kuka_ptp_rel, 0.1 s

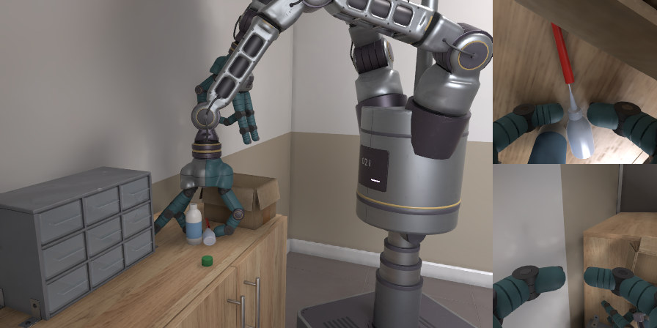R joints -38 30 -34 121 -57 32 -78, 659 -262 314, 30 -35 -89, -60 65 -46, 23, tips 0 -27 208, 37 161 210, 0 24 211, -37 164 207. L joints -20 72 -20 79 -5 35 -5, 764 35 2, 2 4 -100, -92 39 0, 30, tips 0 31 208, 37 -164 206, 0 -27 210, -37 -163 208. Torso joints 193. Camera 1031 1057 442, -35 -91 -21, -94 35 0

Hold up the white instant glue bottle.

R: GRIP(22.6)
L: GRIP(21.5)
L: SET_thumb({thumb_x 0.0, thumb_y -2.0, thumb_z 0.0})
L: SET_middle({middle_x 0.0, middle_y 2.0, middle_z 0.0})
